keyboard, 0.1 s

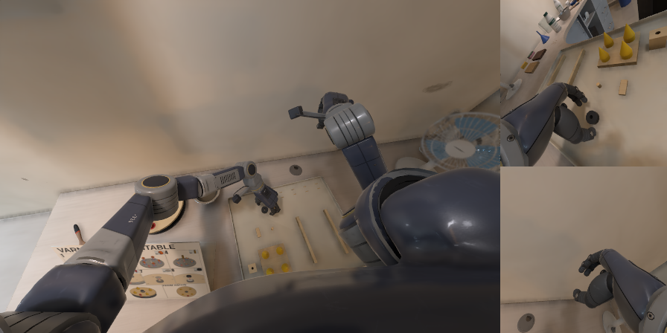R 228 365 420, 13 91 40, 27 -42 87, 36, tips 15 21 124, 23 72 125, 7 72 125, -10 40 66, -22 39 59. L 69 737 253, 0 100 0, -84 0 54, 55, tips 15 -12 124, 24 -82 126, 6 -82 125, -10 -40 66, -21 -39 60. Base. Head -17 57. Camera 787, 0 84 54, 100 0 0

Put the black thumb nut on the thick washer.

L> f5 w1 x9 thumb 0 -3 0 index 0 2 0 middle 0 3 0
